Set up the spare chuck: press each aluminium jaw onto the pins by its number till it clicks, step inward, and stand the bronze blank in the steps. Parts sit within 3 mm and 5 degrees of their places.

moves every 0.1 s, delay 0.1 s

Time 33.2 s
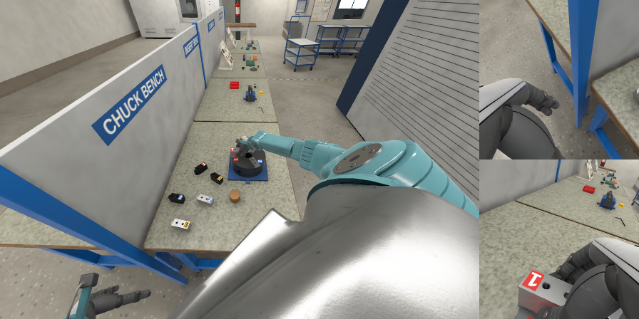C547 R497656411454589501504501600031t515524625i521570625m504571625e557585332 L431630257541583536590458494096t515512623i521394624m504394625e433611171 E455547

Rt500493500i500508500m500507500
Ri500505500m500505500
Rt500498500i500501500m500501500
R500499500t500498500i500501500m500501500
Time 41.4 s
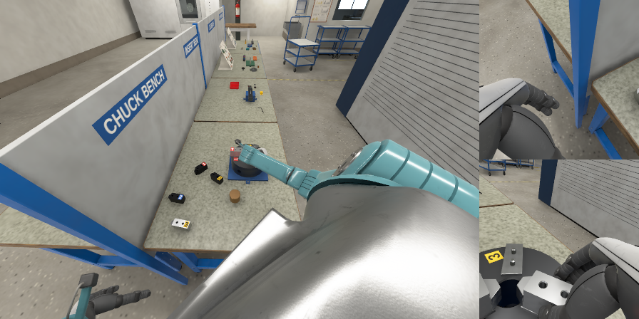C547 R520656398478588542589501545026t516526624i522566625m505567625e557602315 L431630257541583537590458494096t515512623i521394624m504394625e433611172 E455547

R500517500
R499517500
R499516500t503533487i498478492
R499510500t502531489i498479493m500490497
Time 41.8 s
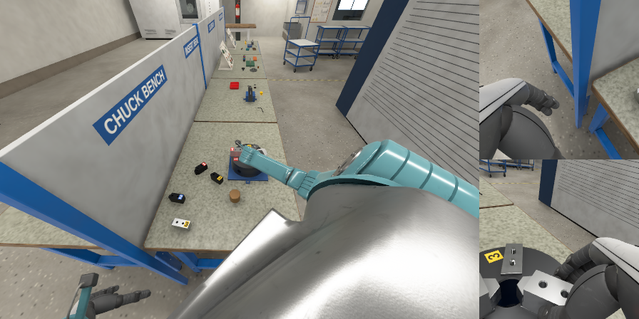C547 R520657399477588543589501546025t516526624i522566625m505567624e557602315 L431630257541583537590458494096t515512623i521394624m504394625e433611173 E455547

R499503500
R499499500t502529490i499480493m500491497e502497503
R499495500t502527491i499481494
R499495500t502525492i499482494m500492497
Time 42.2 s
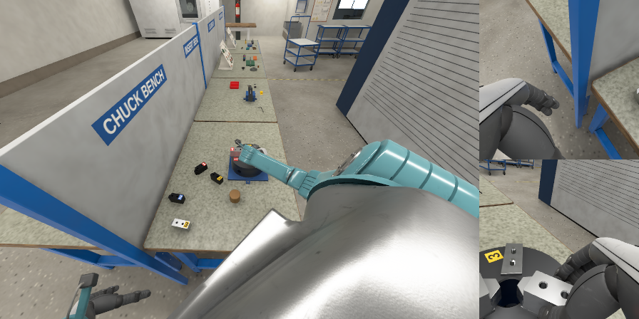C547 R520656397478588541589501546026t515526624i521566625m505567625e558602314 L431630257541583536590458494096t515512623i521394624m504394625e433611171 E455547

Rt502524493i499483495
Rt503523493i499484495
Rt503522494m500493498
R499497500t502516496i499489497m500494498
R499498500t501506499i500496499m500498499
R500500500t500499500i500501500m501500500
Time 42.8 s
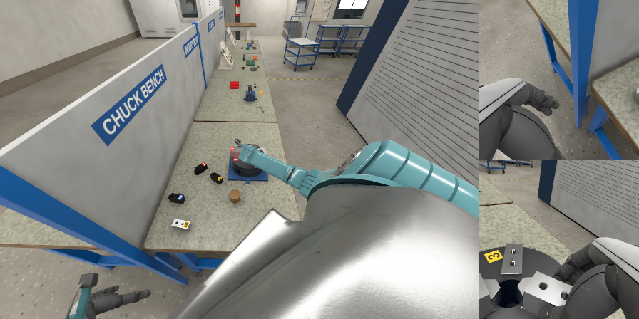C547 R520656397478589541589502545027t515525624i521567626m504568625e558601314 L431630257541583536590458494096t515512623i521394624m504394625e433611171 E455547

Rt500499500m500501500
Rt500498500i500502500m500502500
Rt501498500i500502500m500502500
Rt501494500i500505500m500506500
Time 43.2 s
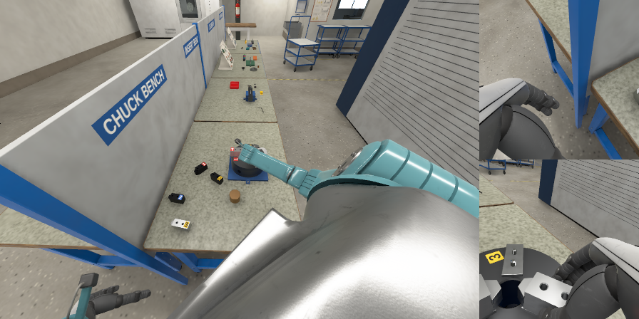C547 R520656398477588541589502546032t514523625i521569626m504570625e558601315 L431630257541583537590458494096t515512623i521394624m504394625e433611171 E455547

R500501499t501494500i500507500m500507500
Ri500505500m500504500
R500501499t500498500
hold
